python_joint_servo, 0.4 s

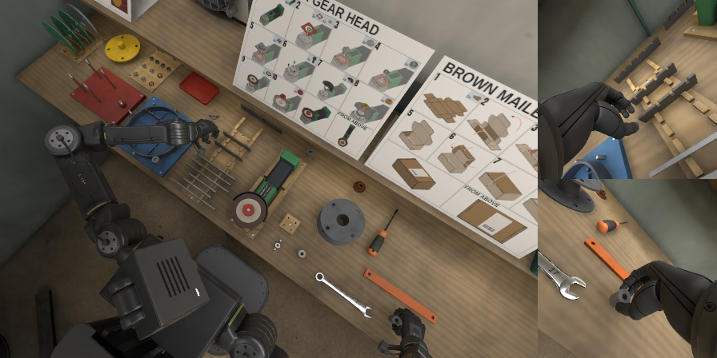R joints 119 121 -108 108 89 -65 -17, 331 -552 53, 0 0 -100, 100 8 0, 17, tips 13 24 104, 21 54 105, 5 53 105, -8 36 47, -18 35 42. L joints 113 74 -117 124 60 -60 59, 491 285 72, 2 1 -100, -100 2 -2, 15, tips 13 -26 105, 19 -53 105, 6 -53 105, -8 -34 55, -18 -33 50. Torso joints 612. Base. Camera 190 -158 1013, 29 18 -94, 57 -82 2
right.servo_j([2.080, 2.108, -1.894, 1.890, 1.546, -1.142, -0.295])
right.gripper.move(0.017)
right.move_thumb(0.013, 0.024, 0.104)
right.move_index(0.021, 0.054, 0.105)
right.move_middle(0.005, 0.053, 0.105)
right.move_ring(-0.008, 0.036, 0.047)
right.move_little(-0.018, 0.035, 0.042)
left.servo_j([1.968, 1.286, -2.036, 2.168, 1.048, -1.039, 1.022])
left.gripper.move(0.015)
left.move_thumb(0.013, -0.026, 0.105)
left.move_index(0.019, -0.053, 0.105)
left.move_middle(0.006, -0.053, 0.105)
left.move_ring(-0.008, -0.034, 0.055)
left.move_little(-0.018, -0.033, 0.050)
torso.move(0.612)
base.move(0.000, 0.000, 0.000)

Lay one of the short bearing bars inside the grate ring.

right.servo_j([2.080, 2.110, -1.892, 1.892, 1.547, -1.143, -0.296])
right.gripper.move(0.002)
right.move_thumb(0.014, 0.045, 0.097)
right.move_index(0.019, 0.045, 0.102)
right.move_middle(0.005, 0.042, 0.099)
left.servo_j([1.953, 1.075, -2.031, 2.160, 1.029, -1.091, 1.243])
left.move_thumb(0.013, -0.026, 0.104)
left.move_middle(0.006, -0.054, 0.105)
